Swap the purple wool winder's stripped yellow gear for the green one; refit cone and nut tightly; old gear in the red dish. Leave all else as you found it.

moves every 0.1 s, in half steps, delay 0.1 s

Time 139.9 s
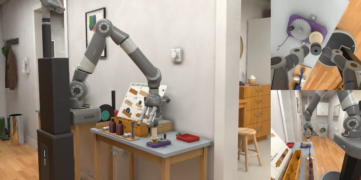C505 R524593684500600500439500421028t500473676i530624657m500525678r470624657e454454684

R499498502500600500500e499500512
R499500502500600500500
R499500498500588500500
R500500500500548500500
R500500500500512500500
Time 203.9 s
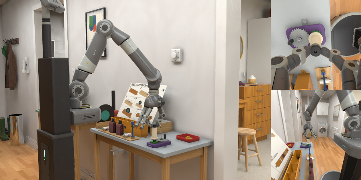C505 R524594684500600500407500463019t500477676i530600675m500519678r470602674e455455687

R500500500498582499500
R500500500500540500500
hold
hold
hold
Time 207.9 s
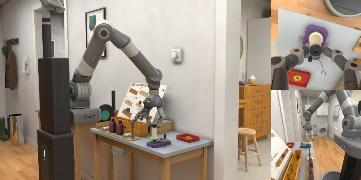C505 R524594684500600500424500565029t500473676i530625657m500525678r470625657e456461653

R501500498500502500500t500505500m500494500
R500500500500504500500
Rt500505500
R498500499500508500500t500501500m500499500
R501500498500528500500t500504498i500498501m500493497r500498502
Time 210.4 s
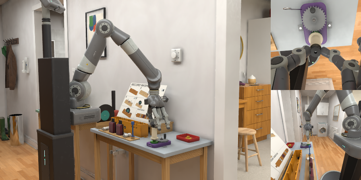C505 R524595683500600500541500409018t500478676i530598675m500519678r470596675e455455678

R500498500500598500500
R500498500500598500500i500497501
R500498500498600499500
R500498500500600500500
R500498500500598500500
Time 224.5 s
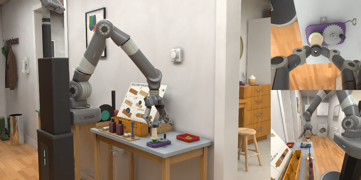C505 R524595683500600500592500540017t500478675i530606671m500519678r470603673e456456669

R500498500500596500500i500498501
R500498500498598499500i500499500
R500498500498598499500
R500498500501598498500i500498501
R500498500501596498500i500495502
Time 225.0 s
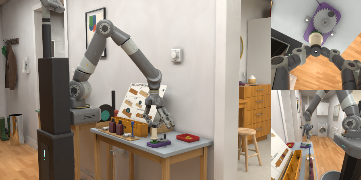C505 R524595683500600499586500448017t500478675i530605672m500519678r470603673e456455675

R500498500500598500500e499500512
R500498500500598500500i500495502
R501498498500598500500i500495502
R500498500500598500500
R500498500500598500500
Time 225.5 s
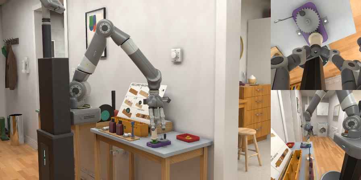C505 R524595683500600500507500400017t500478676i530597675m500519678r470603673e456455680

R500498500500596500500
R500498500500596500500
R500498500498596499500
R500498500498592499500e499498512
R500498500501584498500
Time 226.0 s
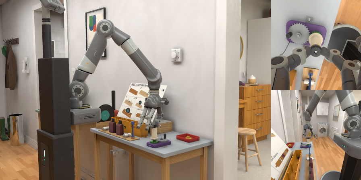C505 R524595683500600499424499435017t500478676i530596676m500519678r470603673e456455686

R500498500501576498500
R498498501500572500500
R496500507500568500500
R498500508500560500500
R499500504500536500500
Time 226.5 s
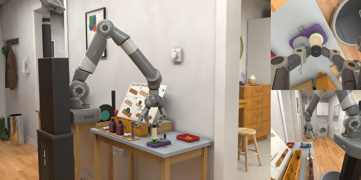C505 R524595683501600499400501500017t500479676i530596676m500519678r470603673e455455689

R499500502502512501500
hold
R498500506500500500500
R500500506
hold
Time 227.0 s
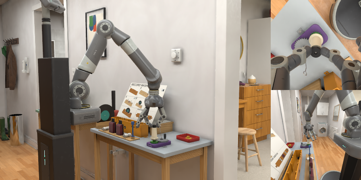C505 R524595683500600500401500511017t500479676i530596676m500519678r470603673e455455690

Rt500513495m500479492r500504498
R500498506t500504499m500493498r500501499
Rt500499500m500501500r500501500
R498496506t500498500m500502500r500499501
R499494504t500497500m500503500r500496503
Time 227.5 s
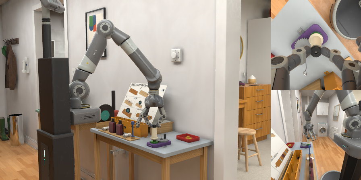C505 R524594683500600500401500511021t500477676i530596676m500521679r470604673e455455690

R499486502t500496499m500503499
R498474499t500488499i500514493m500511499r500510493
R496456501t500484500i500520488m500515500r500518487
R489438501i500520488r500517489
R473432500i500516489r500511492
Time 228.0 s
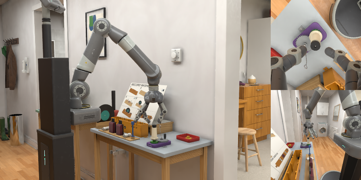C505 R524586684500600500401500511045t500465676i530610668m500533678r470610669e450453690

R456436500i500511492r500511491
R448448499i500506495r500508493
R448462499i500503497m500501500r500507494
R454474499
R465482500i500503497
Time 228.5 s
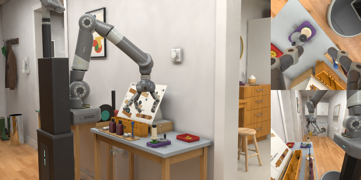C505 R511572684501600500401501511055t500460676i530622659m500538678r470624658e431447686

R477490501
R487496500
R496498501i500504496
hold
hold
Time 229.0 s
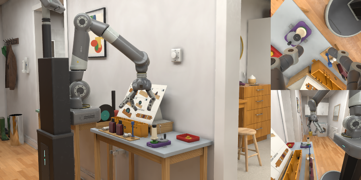C505 R507570684500600500401500511055t500460676i530622659m500538678r470625657e424446684

Ri500503497
hold
Ri500503497
hold
hold
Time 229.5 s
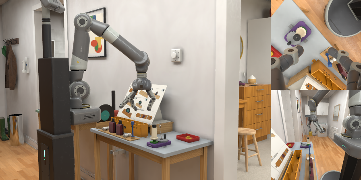C505 R507570684500600500401500511055t500460676i530621660m500538678r470625657e424446684

hold
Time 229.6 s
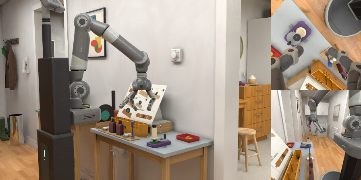C505 R507570684500600500401500511055t500460676i530621660m500538678r470625657e424446684

Ri500503497
hold
hold
Ri500503497
hold
Ri500503497
Ri500503497
Ri500503497
Ri500507494
hold
hold
Ri500503497
done
